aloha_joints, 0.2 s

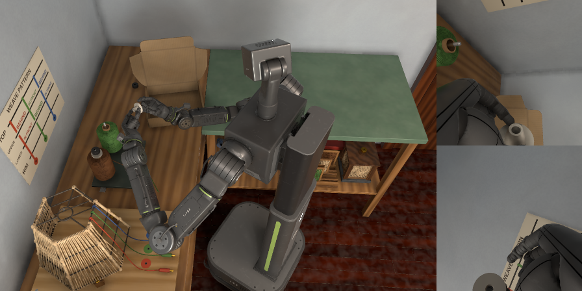R joints 31 11 -52 93 43 28 85, 507 100 302, -6 80 59, 95 -14 28, 35, tips 13 6 105, 13 72 106, 5 36 63, -8 33 56, -18 32 50. L joints 15 50 -11 123 86 -28 106, 508 152 323, 20 -90 39, -86 3 51, 15, tips 13 -20 105, 12 -59 106, 6 -37 54, -9 -36 49, -19 -34 44. Torso joints 711. Base. Camera -278 783 1358, 34 -51 -79, -84 -55 0
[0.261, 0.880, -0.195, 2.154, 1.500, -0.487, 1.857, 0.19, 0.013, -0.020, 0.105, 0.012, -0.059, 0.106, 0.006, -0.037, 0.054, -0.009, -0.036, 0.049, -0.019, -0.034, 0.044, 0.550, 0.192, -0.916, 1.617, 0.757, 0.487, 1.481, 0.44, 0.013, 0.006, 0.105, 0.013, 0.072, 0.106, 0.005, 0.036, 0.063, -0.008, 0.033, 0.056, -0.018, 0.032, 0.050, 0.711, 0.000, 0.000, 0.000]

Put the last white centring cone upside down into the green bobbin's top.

[0.221, 0.811, -0.176, 2.154, 1.596, -0.441, 1.898, 0.01, 0.013, -0.028, 0.103, 0.013, -0.052, 0.104, 0.006, -0.037, 0.055, -0.009, -0.036, 0.049, -0.018, -0.034, 0.044, 0.554, 0.169, -0.922, 1.607, 0.755, 0.490, 1.477, 0.44, 0.013, 0.006, 0.105, 0.013, 0.072, 0.106, 0.005, 0.036, 0.062, -0.008, 0.033, 0.056, -0.018, 0.032, 0.050, 0.711, 0.000, 0.000, 0.001]
